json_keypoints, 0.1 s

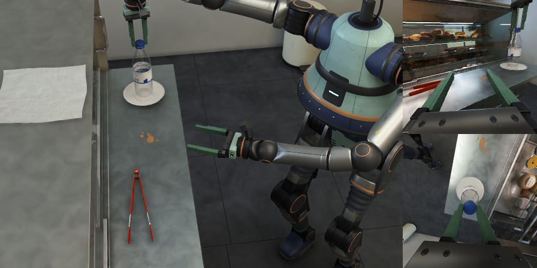R 445 -587 239, 0 1 -100, 90 -44 0, 30. L 546 -212 114, 49 -87 0, -87 -49 0, 80. Camera 1425 743 1352, -50 -53 -69, -72 70 -1
{"right": {"points": [444.7, -587.9, 359.3, 422.6, -576.0, 239.3, 467.9, -598.2, 239.3]}, "left": {"points": [486.7, -108.1, 113.5, 502.7, -237.0, 113.9, 589.2, -187.9, 113.7]}}

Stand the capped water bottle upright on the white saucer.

{"right": {"points": [445.7, -588.4, 345.7, 427.8, -578.4, 225.7, 464.7, -596.6, 225.7]}, "left": {"points": [486.8, -107.9, 113.4, 502.8, -236.8, 113.8, 589.3, -187.7, 113.6]}}
